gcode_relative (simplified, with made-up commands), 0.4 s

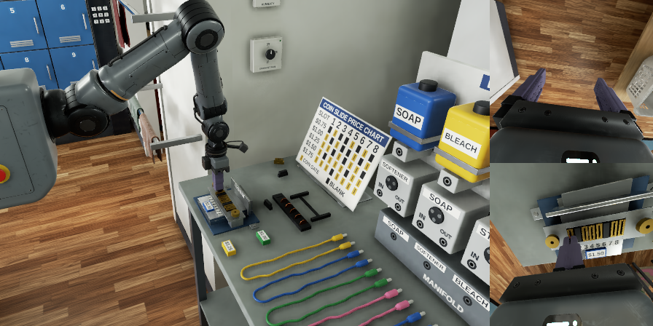R 111 -592 69, 0 0 -100, -100 -4 0, 1. L 579 58 33, 0 0 -100, 0 100 0, 94. Base. Camera -916 -289 786, 80 -31 -51, -37 -93 -1

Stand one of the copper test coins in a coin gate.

T1 G91 G1 X-0.8 Y-0.1 Z-9.0 A0.0 B0.0 C0.0 S2.8
